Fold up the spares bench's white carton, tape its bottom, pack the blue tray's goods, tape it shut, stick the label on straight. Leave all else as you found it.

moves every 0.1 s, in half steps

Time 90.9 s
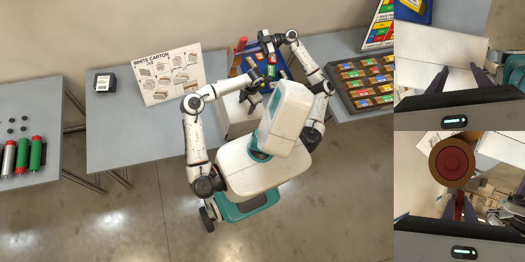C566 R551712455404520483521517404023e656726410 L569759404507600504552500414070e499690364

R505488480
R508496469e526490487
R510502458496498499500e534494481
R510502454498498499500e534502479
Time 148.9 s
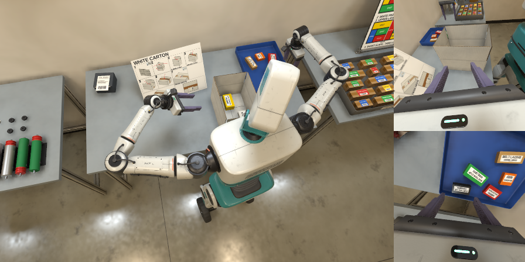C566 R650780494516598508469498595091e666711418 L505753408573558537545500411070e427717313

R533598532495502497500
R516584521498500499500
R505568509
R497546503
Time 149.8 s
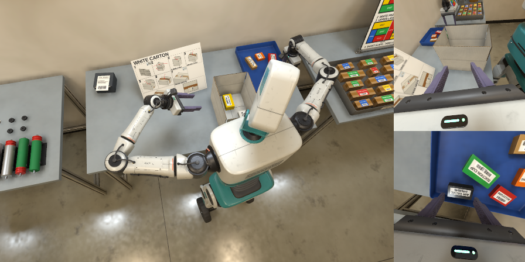C566 R654798498517598505469500595091e661718423 L505752408573558537545500411070e427717313

R501508502500500500529
R501514504
R501512502
R501508502
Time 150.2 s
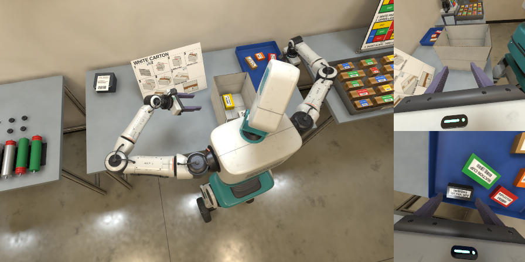C566 R654800498517598505469500595114e660719423 L505752408573558537545500411070e427717313

R500534500
R500560500
R500556500
R500534500
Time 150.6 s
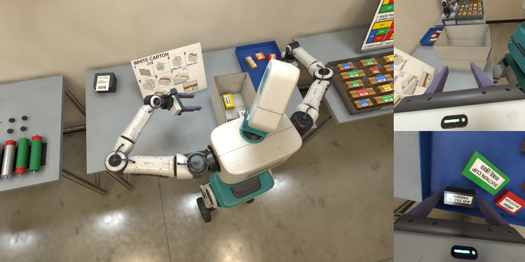C566 R654810498517598505469501595120e658722424 L505753408573558537545500411070e427717313

R500516500
R500504500
hold
hold
R500500500500500500460
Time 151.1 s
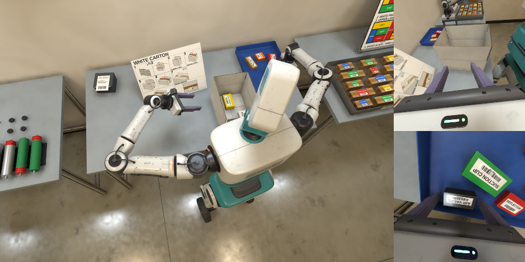C566 R654812498517598505469500595120e658723424 L504752408573558537545500411070e427717313

R500500500500500500460
R500500500500500500460
hold
R500500500500500500460
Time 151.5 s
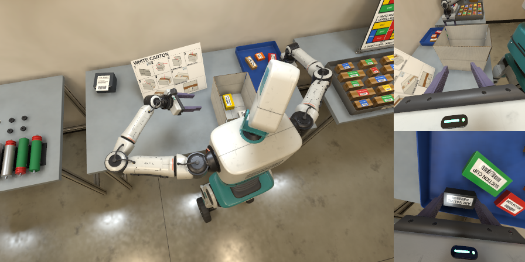C566 R654812498517598505469500595089e658723424 L504752408573558537545500411070e427717313

R500500500500500500490
R500500500500500500490
R500500500500500500490
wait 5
R500468500
R495432497
R479408483499498502500e523458486 Le502500499
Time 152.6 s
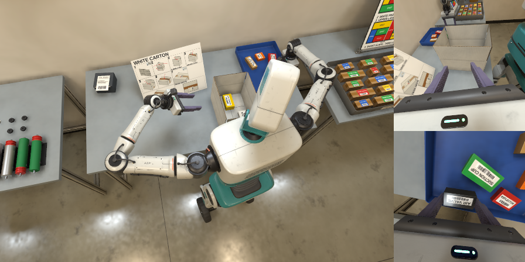C566 R653802498516598505469500595089e659720423 L505752408573558537545500411070e427717313

R460400467495494505500e527458478
R443400451494492508500e529464476
R432406439493492506500
R424412431495494505500
